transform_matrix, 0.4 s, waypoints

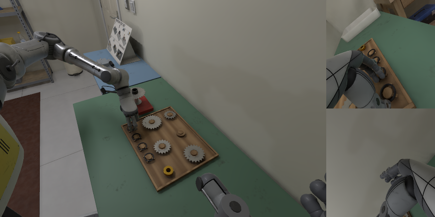R 535 -233 507, 14 99 -3, 94 -14 -31, 104, tips 9 -10 133, 25 112 135, 7 113 135, -11 113 131. L 408 357 47, 1 -4 -100, -23 97 -4, 48, tips 13 -19 134, 26 -83 135, 6 -83 135, -11 -43 71. Base. Camera 428 -276 654, 17 75 -64, 97 -25 -3
right matrix: 0.309 0.941 0.139 0.535 -0.016 -0.141 0.990 -0.233 0.951 -0.309 -0.028 0.507; gripper: 0.104; thumb: 0.009 -0.010 0.133; index: 0.025 0.112 0.135; middle: 0.007 0.113 0.135; ring: -0.011 0.113 0.131
left matrix: -0.973 -0.230 0.007 0.408 -0.230 0.972 -0.042 0.357 0.003 -0.042 -0.999 0.047; gripper: 0.048; thumb: 0.013 -0.019 0.134; index: 0.026 -0.083 0.135; middle: 0.006 -0.083 0.135; ring: -0.011 -0.043 0.071
base: 0.000 0.000 0.000

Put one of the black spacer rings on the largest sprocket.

right matrix: 0.308 0.941 0.139 0.535 -0.016 -0.141 0.990 -0.233 0.951 -0.307 -0.028 0.507
left matrix: -0.973 -0.230 0.008 0.408 -0.231 0.972 -0.041 0.358 0.002 -0.042 -0.999 0.027; thumb: 0.013 -0.018 0.134
